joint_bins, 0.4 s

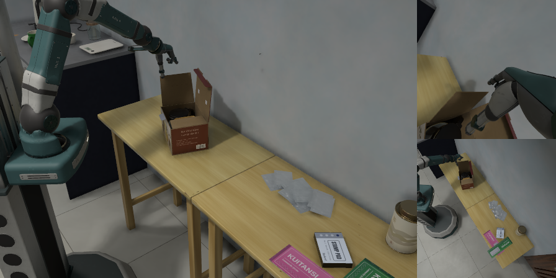R joints -53 20 104 7 -11, 428 495 300, 22 10 -97, 47 86 20, 71, tips 15 -12 123, 16 104 124, 6 44 74. Torso joints 612. Base. Camera 550 -1075 923, 2 85 -53, 100 -3 -1

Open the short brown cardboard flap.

149 136 152 103 153 188 128 128 128 128 128 128 128 128 128 128 128 128 128
